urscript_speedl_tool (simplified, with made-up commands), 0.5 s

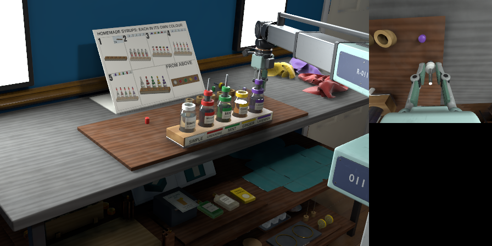R 321 540 1662, 0 100 0, 78 0 62, 24. Base. Camera 588, 2 39 92, 100 -5 0

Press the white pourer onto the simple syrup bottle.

speedl(in_tool([-0.018, -0.052, -0.078, 0.00, 0.00, 0.00]), a=5)
rq_move(252)
set_base([0.000, 0.000, 0.000])
